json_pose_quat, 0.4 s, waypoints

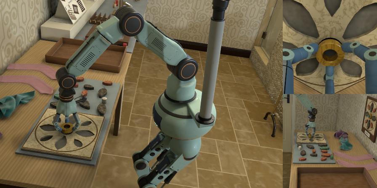R 519 109 55, 0 0 -100, 0 100 0, 50, tips 0 -32 146, 29 16 146, -29 16 146. Base. Camera 503 1180 921, -24 -81 -53, -97 21 12
{"arm": {"position": [0.519, 0.109, 0.055], "rotation": [0.000, 0.000, -1.000, 0.000], "gripper": 0.050, "thumb": [0.000, -0.032, 0.146], "index": [0.029, 0.016, 0.146], "middle": [-0.029, 0.016, 0.146]}, "base": [0.000, 0.000, 0.000]}

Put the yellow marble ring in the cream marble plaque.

{"arm": {"position": [0.519, 0.110, 0.045], "rotation": [-0.001, 0.000, -1.000, 0.000], "gripper": 0.035, "thumb": [0.000, -0.021, 0.143], "index": [0.013, 0.008, 0.141], "middle": [-0.012, 0.008, 0.140]}}
